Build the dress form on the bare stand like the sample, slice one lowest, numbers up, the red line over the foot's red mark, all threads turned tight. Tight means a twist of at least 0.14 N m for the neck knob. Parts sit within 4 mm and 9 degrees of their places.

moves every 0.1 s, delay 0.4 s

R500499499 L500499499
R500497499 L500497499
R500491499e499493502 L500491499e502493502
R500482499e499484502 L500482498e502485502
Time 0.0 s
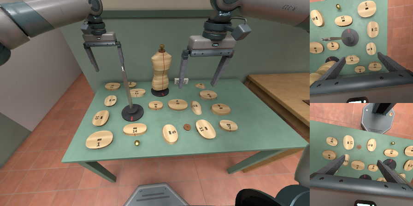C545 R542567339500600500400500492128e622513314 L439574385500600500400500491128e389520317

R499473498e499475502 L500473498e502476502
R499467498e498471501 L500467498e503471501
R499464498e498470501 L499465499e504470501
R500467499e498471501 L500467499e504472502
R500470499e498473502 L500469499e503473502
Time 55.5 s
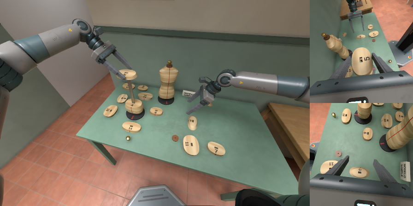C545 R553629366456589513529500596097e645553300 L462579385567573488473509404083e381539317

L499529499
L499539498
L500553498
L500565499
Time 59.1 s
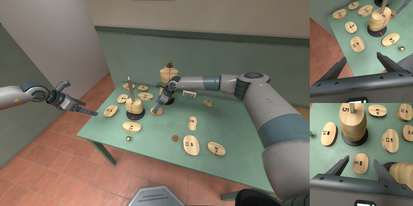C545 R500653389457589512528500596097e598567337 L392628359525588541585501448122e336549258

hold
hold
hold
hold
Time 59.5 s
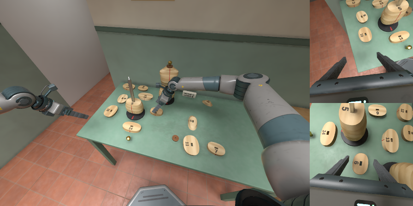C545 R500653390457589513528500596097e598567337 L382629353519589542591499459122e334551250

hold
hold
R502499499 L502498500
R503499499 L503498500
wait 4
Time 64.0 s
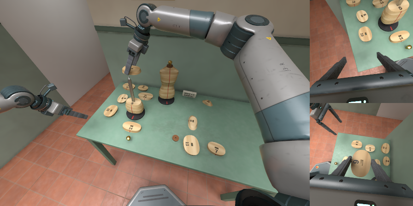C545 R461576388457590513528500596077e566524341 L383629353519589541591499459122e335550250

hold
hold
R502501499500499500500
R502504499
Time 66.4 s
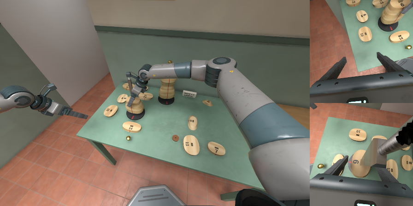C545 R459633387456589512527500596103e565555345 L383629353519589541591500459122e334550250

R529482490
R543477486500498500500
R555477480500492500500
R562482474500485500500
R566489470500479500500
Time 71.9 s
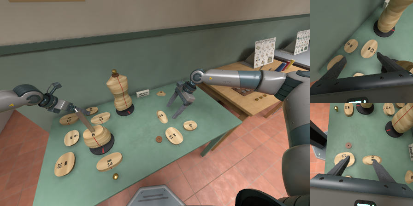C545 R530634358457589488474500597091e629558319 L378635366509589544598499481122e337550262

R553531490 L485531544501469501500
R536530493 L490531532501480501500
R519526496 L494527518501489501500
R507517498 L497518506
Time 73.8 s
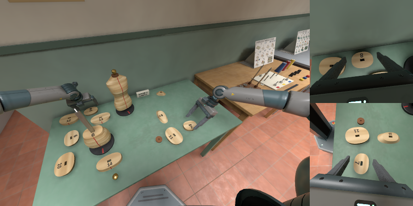C545 R560653353457589488473500596091e644565301 L369653391481589541591500542122e352557292

R499531501e491512509 L500499499
R499525500
R500515499
R500507499500500500476
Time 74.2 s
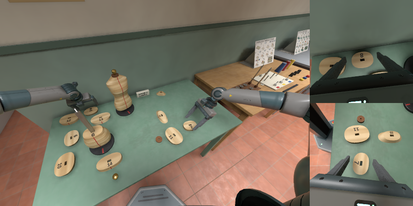C545 R560659353457589487472500596091e642568303 L369653391481589541591500542122e352557292

hold
hold
hold
R500497499
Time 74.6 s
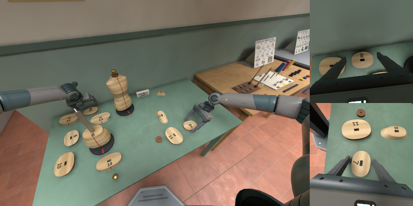C545 R560666354457589487472500596082e641570304 L369653391481589541591500542122e352557291

R500490499500500501494
R499479499
R493464498
R485452496500499500500
R469445493500498500500
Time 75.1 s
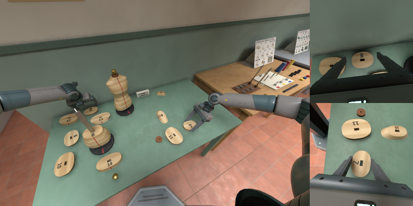C545 R560665354457589487472500596072e641570304 L369653391481589541591500542122e352557291

R455444491500497500500e487477519
R443448488500497500500
R437452487500496500500
R434455486500496500500
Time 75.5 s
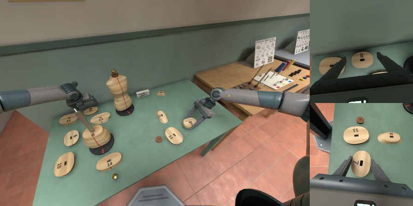C545 R556652353456589487472500596072e642565304 L369653391481589541591500542122e352557292

R433457486500496500500
R432459486500496500500e458482538
R431460486e453480538
R430460485500496501500e449477537
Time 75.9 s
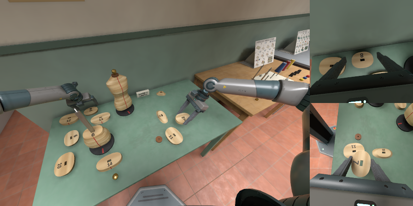C545 R536636349457589486468500595072e635558313 L369653391481589541591500542122e352557292

R431460485
R431460485500496501500
R431460486500496501500
R431460486500496500500
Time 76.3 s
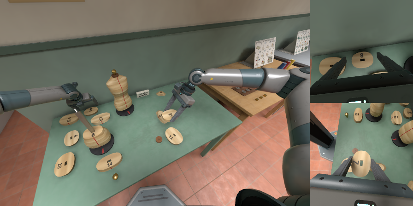C545 R514624345458589484464500593072e620552325 L369654391481589541591500542122e353557292

R431461485500497500500e435477524
R431460486e436472519
R431461485
R431460486
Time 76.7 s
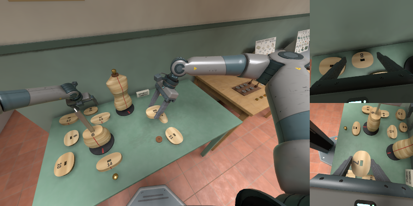C545 R494612342459589482460500592072e607545333 L369653391481589541591500542122e353557291

R432461486
R432461485
R431462485
R431463484e431477495
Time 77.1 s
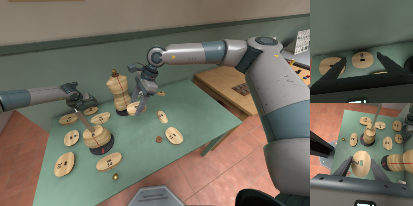C545 R471599337460590481459501591072e586537340 L370653391481589541591500542122e353557291

R430463483
R430466481
R431470479
R436482477
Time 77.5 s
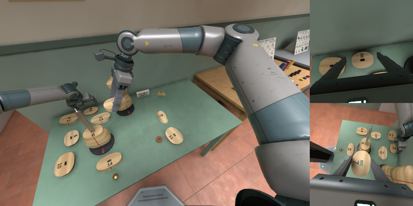C545 R445586332460590481458501591072e557527342 L370653391481589541591500542122e353557291

R445494477
R463508483
R481515490
R494514496
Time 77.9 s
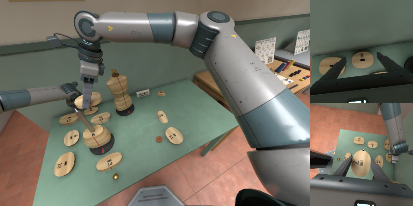C545 R425576327460590481458501591072e540522339 L370653391481589541591500542122e353557291

hold
hold
hold
hold
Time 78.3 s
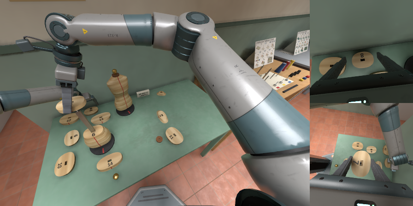C545 R413579323459589481459500591072e526522335 L370653391481589541591500542122e353557292

hold
hold
R503498499
hold
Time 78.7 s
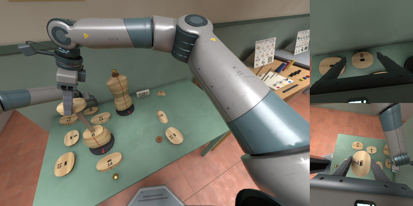C545 R412580322459589481459500591072e525523335 L370653391481589541591500542122e353557292

R503499499
R502499499
hold
hold
R502501499500499501500
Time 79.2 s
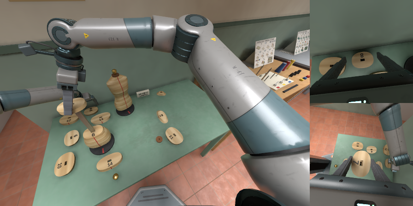C545 R413580322459589481459500591072e526523335 L370653391481589541591500542122e353557292

R502504499
R502510499
R502516499
R501522499
R501526499
R501536499
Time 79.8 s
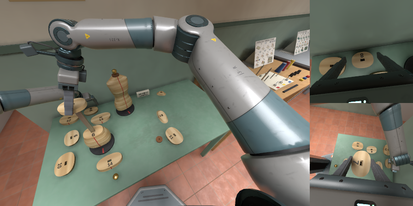C545 R413581323459589481458500591072e526523336 L370653391481589541591500542122e353557292

R502549499e496525505 L501499499
R502562499 L501504500
R502571499 L502511501
R502574499 L502522502
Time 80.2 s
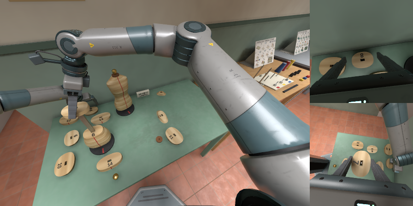C545 R413588323459589481458500591072e526529337 L370653391481589541591500542122e353557292

R502571499 L502530502e510516512
R502558499 L502530501e510515511
R502542499 L501524500
R502523499 L501513500
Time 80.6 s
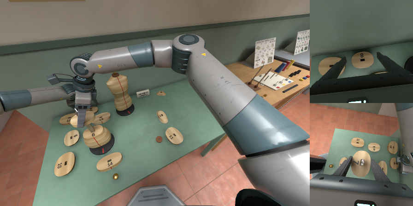C545 R413609323459589480458500591072e525540339 L370656391481589541591500542122e354559293

R502510499501500500526 L501505498500500500476
L501500499
R501500499
hold
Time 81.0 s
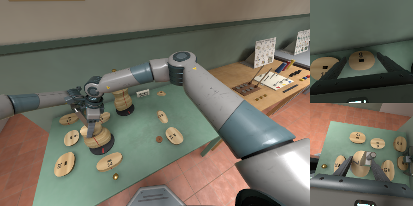C545 R413627322458589480458500591072e525549339 L370664392481589541591500542122e356562295

hold
hold
R503498500 L501497499
R509494503 L501489499500500500494
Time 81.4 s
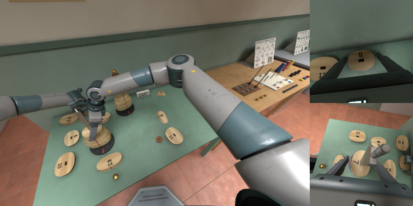C545 R413630323458589481458500591098e524550339 L370666392481589541591500542116e356563295

R518488507 L502477498500501500500
R534482513500501500500 L505459495500506500500
R551478516500504500500 L509444491500513500500
R566483518500513500500 L513440486500524500500
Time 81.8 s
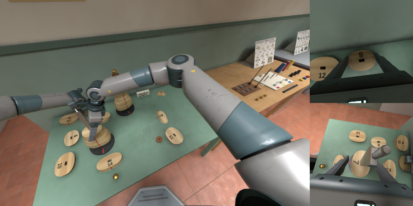C545 R414629323459589481458500591098e525550340 L370666392481589541591500542102e357563295

R575491516500521500517e547485507 L517443482500533500500e478472468
R579502513500528500500e572472504 L520449479500539500500e480476467
R581509510499531500500 L521453478500542500500e482481468
R582513508499533500500 L521455477500542499500e484486469
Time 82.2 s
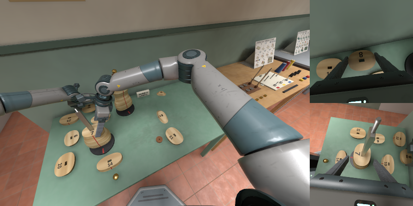C545 R427624328458589483462499593098e539545343 L372651390486589543595500531102e351556289

R582516506499533500500 L522455476500543499500e487489473
R581519505499533500500 L523456475500543499500
R581520505499533500500 L523456473500543500500
R581521504499534500500 L523456472500543500500
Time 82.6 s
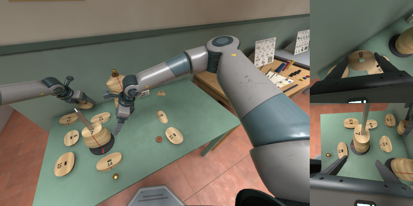C545 R453625332454589498495499600115e563536344 L378635383506589545599501487102e344548278

R582521504500534499500e567533485 L523456471500543500500
R582522504500534499500e563534480 L522456470499543499500
R582522505500533499500e563532476 L522457469499543499500e503491505
R582525504500533499500e562533472 L521457469499543499500e504493507
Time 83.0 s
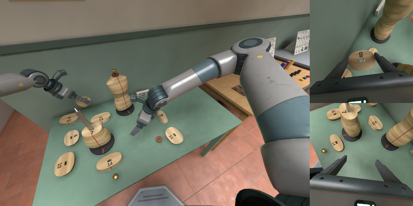C545 R479632334456589514532500595115e586541341 L385621375526589537582501442102e341546270

R581525504500532500500e560531468 L521456469500543500500e506486512
R575528502500527500500e555529466 L521458468499543500500e509486518
R564528502500520500500e549523466 L520459467499543500500
R545528501500512499500e533521475 L520459466499544500500
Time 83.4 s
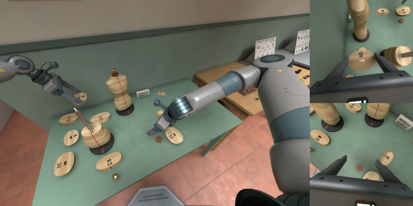C545 R506639336465589529565500576115e608552333 L391607366540589521546500411102e341543269

R525525500e517518486 L519460466499543500500
R510518499 L519460465499543500500
L519462464499543500500
L520464463499543500500
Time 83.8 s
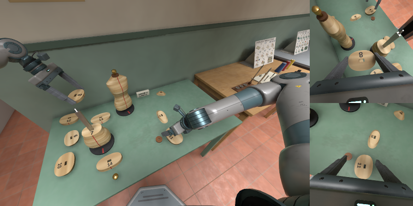C545 R527648337473589537582501557115e624561322 L397594355545589500499500400102e343539274

L520466461499543500500e515484520
R501499499 L522471459499543500500e514485518
L523478456499542500500e513488517
L526491454499538500500e509493512
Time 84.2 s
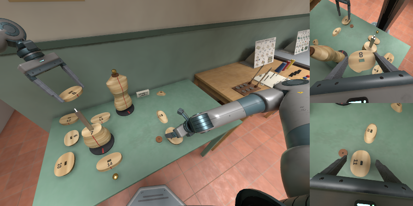C545 R530653337475589538583500556115e626564321 L403582344540589479453500412102e347534279

L526502454499531500500
L521513465499520500500
L513518478
L505515490
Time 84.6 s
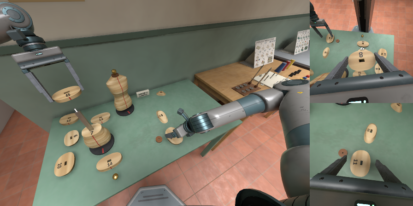C545 R530653337475589538583500556115e626564321 L409575332528589465421500439102e349531283

L502509496
L501503498500500499500
L501500499
hold
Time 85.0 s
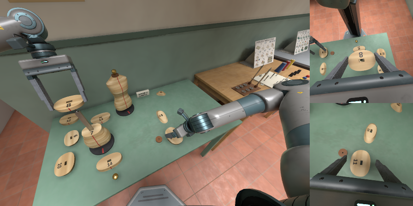C545 R530653337475589538583500556115e626564321 L415579322518589459409499458102e350532284

hold
hold
hold
R500500499
R499500499
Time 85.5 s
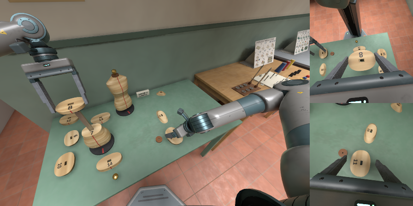C545 R530653337475589538583500556115e626564321 L416580322519589458409500458102e350533284

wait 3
L501500498
L502502497501500501500
L502508497
L502515498
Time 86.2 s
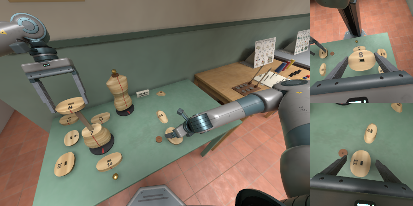C545 R529653337475589538583500556115e625565321 L416580322519589458409500458102e350533284

L501520499
L501524499
L500530499e498512501
L500538499e498514501
L500552499e498520502
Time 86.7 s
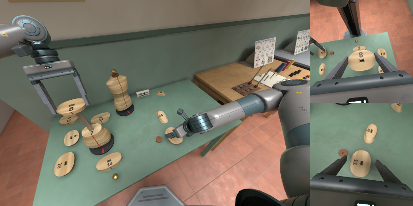C545 R529653337475589538583500556115e625565321 L416583321518589459409500458102e349534284

L501564499e498527503
L500571498e499530504
L500570499e500531505
L500557499e500525503
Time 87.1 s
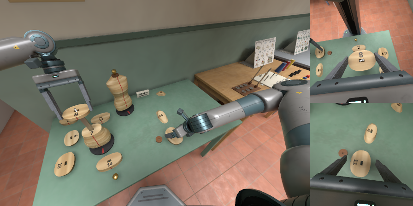C545 R529653337475589538583500556115e625565321 L416594321518589459409500459102e348539284

L501542499e502518505
L501524499
L501510499501500500526
hold
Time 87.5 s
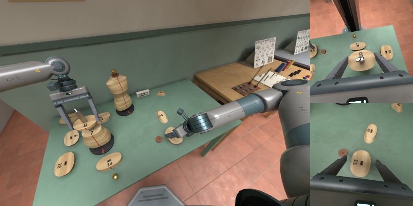C545 R529653337475589538583500556115e625565321 L416617321518589458409500459102e348549285

hold
hold
L500497500
L498490503
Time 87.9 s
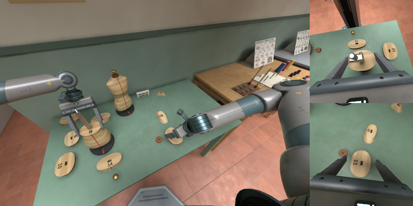C545 R529654337475589538583500556115e625565321 L416626321519589459409500459120e348552285

L495481507500499500500
L488470510500492500500
L480465512500484500500
L474469509500473500500
